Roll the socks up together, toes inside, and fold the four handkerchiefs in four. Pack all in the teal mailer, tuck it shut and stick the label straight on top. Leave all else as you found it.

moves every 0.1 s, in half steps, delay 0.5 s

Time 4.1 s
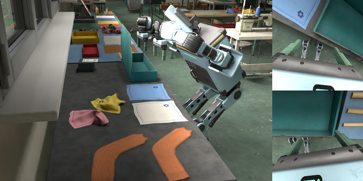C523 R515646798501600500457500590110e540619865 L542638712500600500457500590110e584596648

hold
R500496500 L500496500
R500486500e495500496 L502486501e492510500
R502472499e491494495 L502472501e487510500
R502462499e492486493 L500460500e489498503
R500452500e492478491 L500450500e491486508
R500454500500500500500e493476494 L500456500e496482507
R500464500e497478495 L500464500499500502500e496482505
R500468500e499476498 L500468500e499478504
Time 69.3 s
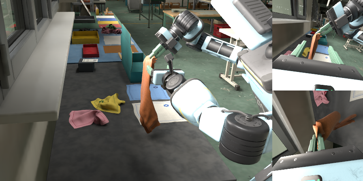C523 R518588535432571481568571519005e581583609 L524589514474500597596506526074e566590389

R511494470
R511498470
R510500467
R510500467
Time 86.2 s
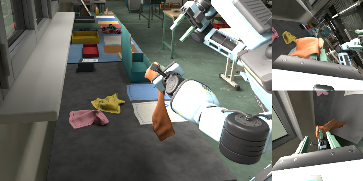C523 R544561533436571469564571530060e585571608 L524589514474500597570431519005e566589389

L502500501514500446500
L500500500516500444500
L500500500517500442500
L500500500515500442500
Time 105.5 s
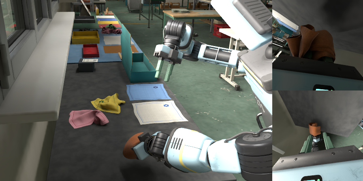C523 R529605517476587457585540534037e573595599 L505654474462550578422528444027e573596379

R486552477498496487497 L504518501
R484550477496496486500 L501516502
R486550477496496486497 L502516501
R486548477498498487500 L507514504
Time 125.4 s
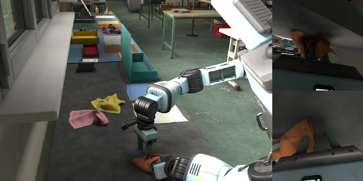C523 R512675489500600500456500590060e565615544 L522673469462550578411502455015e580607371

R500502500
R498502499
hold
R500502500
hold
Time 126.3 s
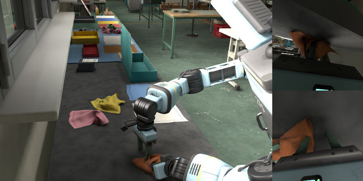C523 R512676489500600500456500590060e566615543 L522673469462550578411502455015e580607371

R506498487
R505500489
R505504489
R505504491
R504502493
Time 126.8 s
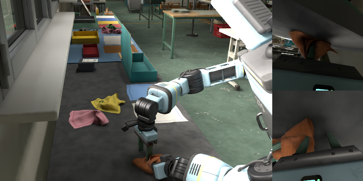C523 R513676487500600500456500590060e566615542 L522673469462550578411502455015e580607371

hold
hold
hold
hold
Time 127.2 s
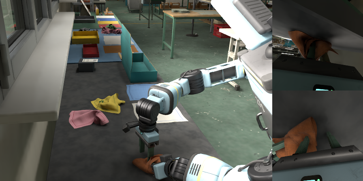C523 R514676485500600500456500590060e566615541 L522673469462550578411502455015e580607371

R500502500
R500504500
R500504500
R500504500
R500504500
R500504500
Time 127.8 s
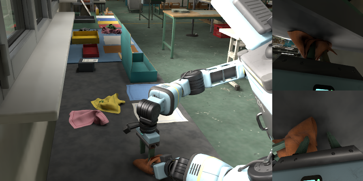C523 R515676484500600500456500590060e566615540 L522673469462550578411502455015e580607371

R500504500
hold
hold
R500504500
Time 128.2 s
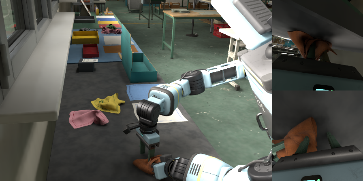C523 R515676484500600500456500590060e566616540 L522673469462550578411502455015e580607371

hold
hold
R500504500
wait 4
L502498494
L505498489
L506500487
L505500489
L505498489
L506498487500500500503
L506500487
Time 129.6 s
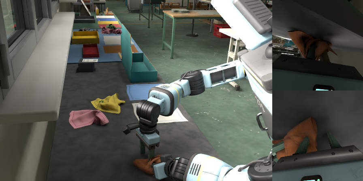C523 R515677484500600500456500590060e566616540 L522673468462550578411502455015e581607370

L506500487
L506498487
L505498489
hold
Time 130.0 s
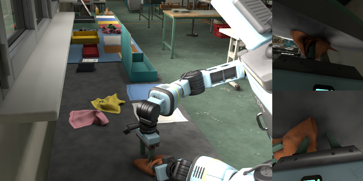C523 R515677484500600500456500590060e566616540 L523672466462550578411502455015e584608368

hold
L500500500
hold
L501500498
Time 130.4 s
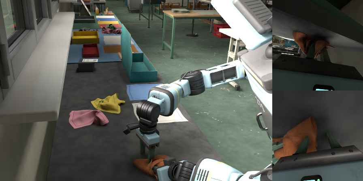C523 R515677484500600500456500590060e566616540 L525672463462550578411502455018e587609366

L502502494
L505502489
L506500487
L506500487
L506502487
L506502487
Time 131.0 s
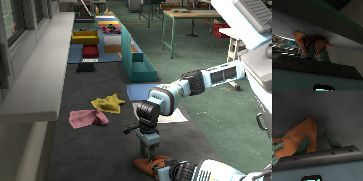C523 R515677484500600500456500590060e566616540 L525672462462550578411502455018e587609366

L506502487
L506502487
L506500485
L508500481
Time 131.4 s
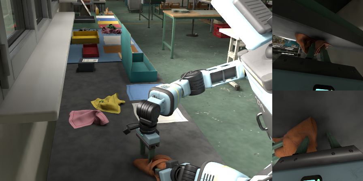C523 R515677484500600500456500590060e566616540 L526672460462550578411502455018e590610364

L508500481
L509500482
L509500482
L508500481
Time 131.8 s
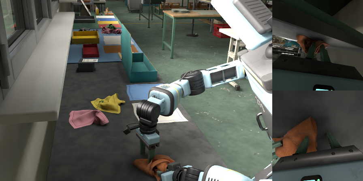C523 R515677484500600500456500590060e566616540 L528673457462550578411502455018e594611361

L508500481
L507500483
L505500491
hold
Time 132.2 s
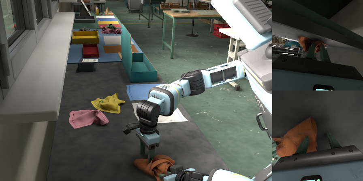C523 R515677484500600500456500590060e566616540 L530672453462550578411502455018e598612359

hold
hold
hold
L496500499505494491510
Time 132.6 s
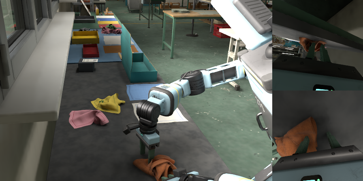C523 R515677484500600500456500590060e566616540 L531672449462550578411502455018e602612357

L494500500507490483520
L494498500508488479500
L494498500510488480510
L492498500509488482500
L494500500509488484500
L491500508505492489500
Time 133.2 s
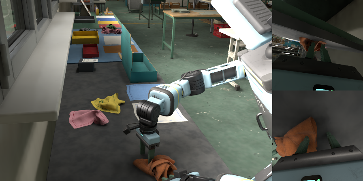C523 R515677484500600500456500590060e566616540 L531672449462550578411504454027e602612357

L491502518
L488500521
L489502522
R500504500 L489502522
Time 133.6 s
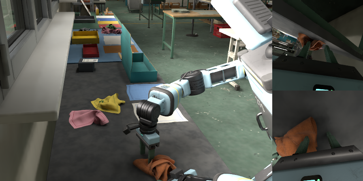C523 R515677484500600500456500590060e566616540 L530672449462550578419522446048e600611358

L490504520
L488502521
L489502522
L489502522
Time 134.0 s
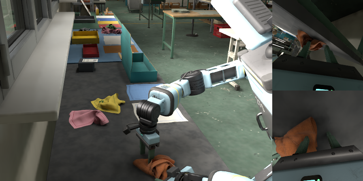C523 R515677484500600500456500590060e566616540 L528672452462550578421526445048e597611360

L491502518
L493500510
L497500503
hold
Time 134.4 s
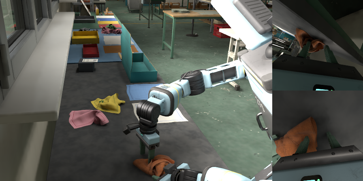C523 R515677484500600500456500590060e566616540 L525673457462550578421526445048e591611363

hold
hold
hold
L500500500500500500490
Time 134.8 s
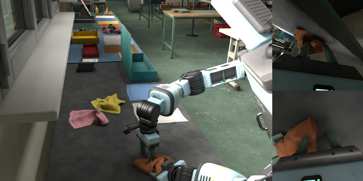C523 R515677484500600500456500590060e566616540 L524673460462550578421525445048e588610365

L500500500500500500490
hold
L500502500500500500503
L500502500500500500494
L498500499500500500490
hold
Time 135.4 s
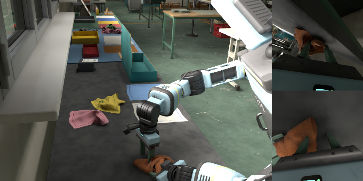C523 R515677484500600500456500590060e566616540 L524673461462550578421526445038e588610365

L500500500500500500503
L500500500500500500495
hold
L501500498
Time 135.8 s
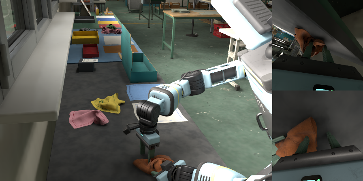C523 R515677484500600500456500590060e566616540 L524673461462550578421525445031e588610365

hold
L500502500
L500502500500500500493
hold
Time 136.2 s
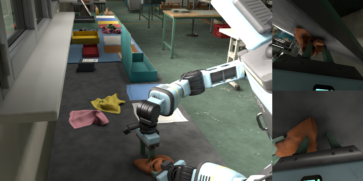C523 R515677484500600500456500590060e566616540 L524673461462550578421525445026e588610365

L500500500500500500493
hold
hold
L500500500500500500495
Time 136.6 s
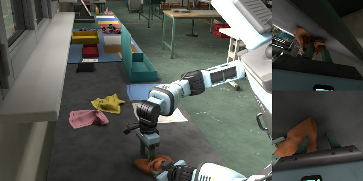C523 R515677484500600500456500590060e566616540 L524673460462550578421525445019e588610365

hold
hold
hold
hold
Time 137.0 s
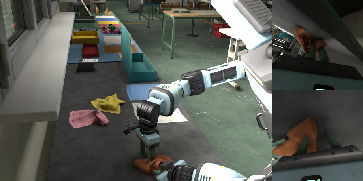C523 R515677484500600500456500590060e566616540 L524673460462550578421525445012e588610365

hold
L501500498
hold
hold
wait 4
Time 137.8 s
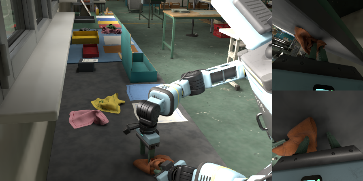C523 R515677484500600500456500590060e566616540 L524673460462550578421525445008e589610365

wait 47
R496490505
R495478509
R495470511
R495470511
R494468513
R496466513498502499500
R496462520493512502500
R497458530486522504500
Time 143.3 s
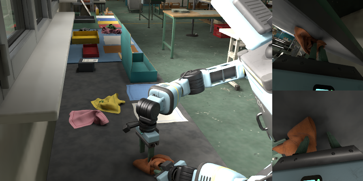C523 R514674485500600500456500590060e566614542 L524673460462550578421525445008e589610365

R498454535484526506500
R500456535484526506500
R501456534482526505500e500492571
R498454535482526505500
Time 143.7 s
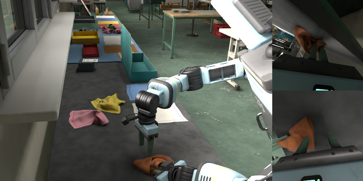C523 R513667487500600500456500590060e565612544 L524673460462550578421525445008e589610365

R498452535482526503500
R498454535482526503500
R498454535484526506500
R500454535484526506500
